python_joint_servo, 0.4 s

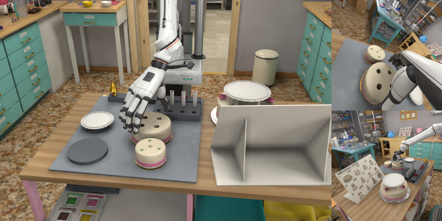R joints -5 29 89 -50 41 52, 779 -1 83, 2 -2 -100, 87 -50 3, 136, tips 21 -29 167, 30 163 168, 5 163 170, -17 164 164, -40 160 136. Torso joints 460. Base. Camera 1763 181 694, -86 -11 -50, -12 99 -2
arm.servo_j([-0.089, 0.511, 1.552, -0.868, 0.710, 0.903])
arm.gripper.move(0.136)
arm.move_thumb(0.021, -0.029, 0.167)
arm.move_index(0.030, 0.163, 0.168)
arm.move_middle(0.005, 0.163, 0.170)
arm.move_ring(-0.017, 0.164, 0.164)
arm.move_little(-0.040, 0.160, 0.136)
torso.move(0.460)
base.move(0.000, 0.000, 0.000)

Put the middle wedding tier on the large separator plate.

arm.servo_j([-0.089, 0.520, 1.563, -0.883, 0.692, 0.933])
arm.move_thumb(0.021, -0.030, 0.166)
arm.move_index(0.030, 0.162, 0.168)
arm.move_little(-0.040, 0.161, 0.137)
